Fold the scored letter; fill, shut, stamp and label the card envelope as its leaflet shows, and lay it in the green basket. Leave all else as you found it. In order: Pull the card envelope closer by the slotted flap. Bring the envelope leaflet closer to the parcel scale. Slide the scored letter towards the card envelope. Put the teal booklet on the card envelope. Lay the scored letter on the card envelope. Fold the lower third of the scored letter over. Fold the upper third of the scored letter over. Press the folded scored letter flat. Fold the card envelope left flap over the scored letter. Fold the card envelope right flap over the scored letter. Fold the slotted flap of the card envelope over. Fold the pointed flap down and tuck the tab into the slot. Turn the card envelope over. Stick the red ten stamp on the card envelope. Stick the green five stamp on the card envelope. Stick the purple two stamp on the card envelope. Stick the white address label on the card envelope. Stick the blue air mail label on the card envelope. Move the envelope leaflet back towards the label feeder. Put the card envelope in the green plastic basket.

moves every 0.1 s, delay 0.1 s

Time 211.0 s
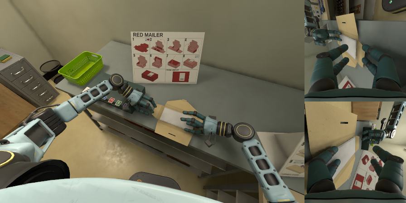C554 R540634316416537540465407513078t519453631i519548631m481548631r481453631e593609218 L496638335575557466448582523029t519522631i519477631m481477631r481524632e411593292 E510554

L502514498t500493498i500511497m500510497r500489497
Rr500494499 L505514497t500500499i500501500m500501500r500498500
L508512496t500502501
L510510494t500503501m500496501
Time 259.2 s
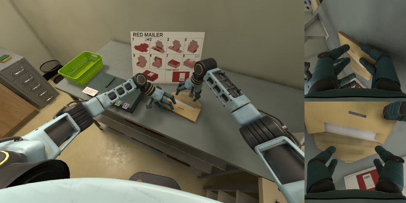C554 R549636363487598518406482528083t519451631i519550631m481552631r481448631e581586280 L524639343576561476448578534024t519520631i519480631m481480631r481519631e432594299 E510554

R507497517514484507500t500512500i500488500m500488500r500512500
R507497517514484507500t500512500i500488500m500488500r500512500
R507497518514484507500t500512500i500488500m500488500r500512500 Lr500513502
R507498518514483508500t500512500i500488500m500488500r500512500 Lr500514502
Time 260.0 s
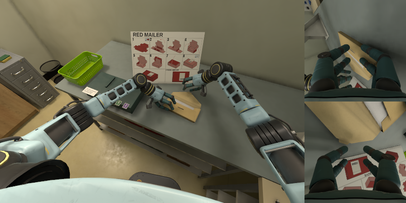C554 R553635376458583537409463481031t519476631i519524631m481525631r481476631e583586279 L524639343576561476448578534025t519520631i519480631m481480631r481519630e432594299 E510554

R502511505505495502500t500501500i500498500m500499500r500502500 Lr500515503
R500516501t500505499i500490498m500493498r500508498
R499517498t500501500i500499500m500499500r500501500
R498513496t500505499i500494498m500493498r500506498 Lr500515503
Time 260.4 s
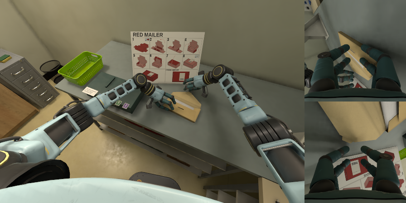C554 R554639377455580539411462475021t519481631i519518631m481519631r481481631e581586280 L524639343576561476448578534025t519520631i519480631m481480631r481519631e432594299 E510554

R497507493500500499500t500499500i500502500m500501500r500499500
R495502493501500496500
R495501493502500492500i500503501m500502501 Lr500516503
R495501495504500487500
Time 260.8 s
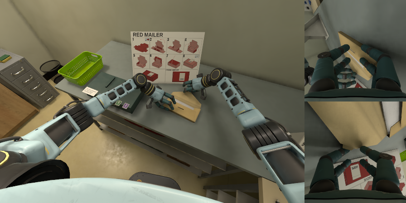C554 R552641376458582540409466475023t518480631i519519631m481520630r481481630e582589278 L524639343576561476448578534025t519521631i519480631m481480631r481519631e432594299 E510554

R495502497505500484500r500499501
R495502498507498482500
R494503497507496482500
R495503496506501484500
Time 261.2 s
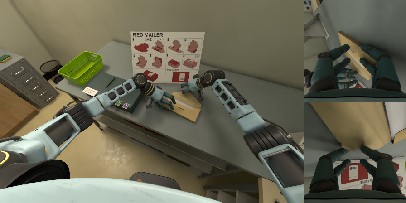C554 R551642375475586545405487471024t518479631i519520631m481520631r481480631e583590276 L524639343576561476448578534025t519521631i519480631m481480631r481519631e432594300 E510554

R497503496505508486500t500500501 Lt500500499
R499502496504514490500t500501501
R501501496503517494500 Lr500517502
R502501496502518496500
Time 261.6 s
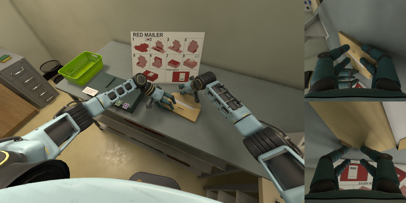C554 R551642374493585552401502483024t518479632i519520631m481520631r481480631e583592275 L524639343576561476448578534025t519521630i519480631m481480631r481519631e432594300 E510554

R502501497501518497500t501501499i500501501 Lt500499500i500504499m500503499r500501500
R502502497500517500500t501501499 Lt500495499i500509498m500508498r500493498
R502502498499514503500 Lt500493498i500512496m500511496r500489496
R503502498499509508500 Lt500495499i500508498m500508498r500492498
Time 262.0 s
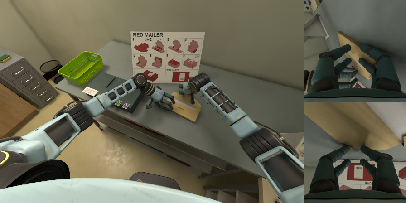C554 R552642373503585552400502503023t519480631i519519631m481520631r481480631e581593274 L524640343576561476448578534013t519516629i519487629m481486629r481513629e432594299 E510554

R503502499499504510500 Lt500499500i500501500m500501500r500500501
R502502499499502509500i500502501 Lt500506502i500490503m500491503r500512504
R501501499 Li500490503r500514504
R500496499499499504500t500501500i500500499 Lr500514503
